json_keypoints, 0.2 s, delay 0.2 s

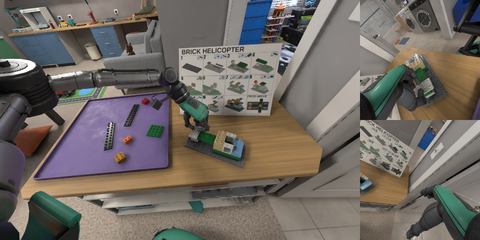R 390 -303 357, 0 0 -100, 100 -1 0, 96, tips 15 -12 123, 21 106 124, 4 106 125, -13 107 122, -28 104 102. L 497 122 64, 0 0 -100, 10 100 0, 3, tips 18 -34 106, 18 -61 108, 6 -43 74, -10 -41 66, -21 -39 59. Base. Camera 180 32 459, 63 30 -71, 36 -93 -8
{"right": {"points": [390.4, -303.3, 476.9, 332.0, -302.1, 357.1, 448.0, -303.4, 356.7], "thumb": [15.0, -12.0, 123.1], "index": [21.1, 105.7, 124.2], "middle": [4.0, 106.3, 125.3], "ring": [-12.5, 106.7, 121.6], "little": [-28.2, 104.4, 102.2]}, "left": {"points": [496.5, 121.6, 183.9, 497.9, 133.7, 64.0, 495.6, 110.7, 63.8], "thumb": [17.6, -34.1, 106.4], "index": [18.0, -61.0, 108.4], "middle": [6.4, -43.3, 74.4], "ring": [-9.6, -40.6, 66.3], "little": [-21.3, -38.9, 59.3]}, "base": [0.0, 0.0, 0.000]}

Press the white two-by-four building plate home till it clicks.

{"right": {"points": [390.5, -303.3, 476.9, 332.1, -302.1, 357.1, 448.1, -303.5, 356.7]}, "left": {"points": [496.8, 121.9, 179.7, 498.2, 134.1, 59.7, 495.9, 110.8, 59.6], "thumb": [17.7, -34.5, 106.2], "index": [18.0, -59.1, 108.3], "middle": [5.5, -43.3, 74.4], "ring": [-9.6, -39.6, 66.3], "little": [-21.0, -38.6, 59.8]}, "base": [0.0, -0.1, 0.000]}
